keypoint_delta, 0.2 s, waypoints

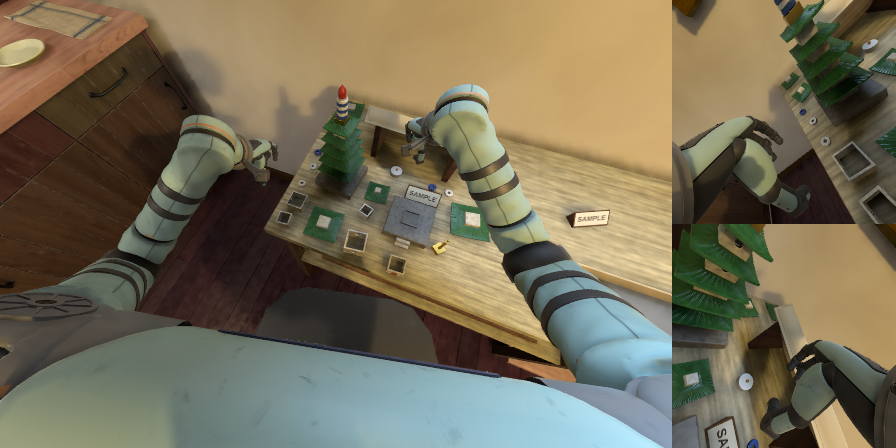R 181 435 397, 10 100 1, -16 1 99, 28, tips 13 12 91, 13 67 91, 5 37 62. L -171 443 349, -1 100 0, -24 0 -97, 43, tips 13 -1 100, 13 -77 101, 5 -37 62. Base. Head 8 58. Camera 582, -2 91 42, 100 2 0

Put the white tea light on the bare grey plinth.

R496528510515500504499500510t500500500i500500501m500500500 L543497471500500494503500502t500500500i500500500m500500500 B500500500
